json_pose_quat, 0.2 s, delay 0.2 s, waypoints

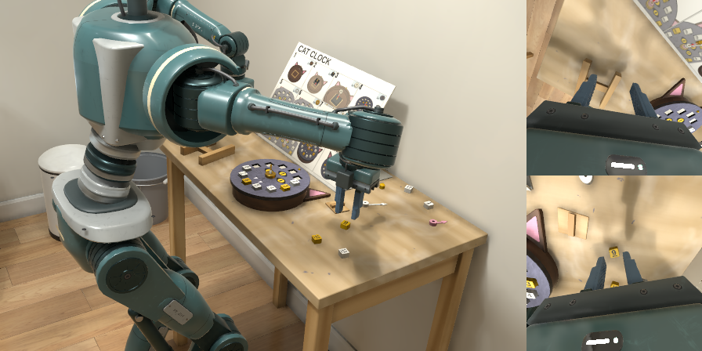R 402 -260 827, 0 1 -100, 37 -93 -1, 31. L 367 214 878, -1 0 -100, 42 -91 0, 60. Base. Camera -382 -1105 1519, 48 74 -47, 85 -53 4
{"right": {"position": [0.402, -0.260, 0.827], "rotation": [0.003, -0.982, -0.188, 0.000], "gripper": 0.031}, "left": {"position": [0.367, 0.214, 0.878], "rotation": [0.000, -0.977, -0.215, 0.004], "gripper": 0.060}, "base": [0.000, 0.000, 0.000]}

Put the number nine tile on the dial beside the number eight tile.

{"right": {"position": [0.402, -0.261, 0.814], "rotation": [0.002, -0.982, -0.187, -0.001]}, "left": {"position": [0.367, 0.214, 0.879], "rotation": [0.000, -0.975, -0.222, 0.004]}}
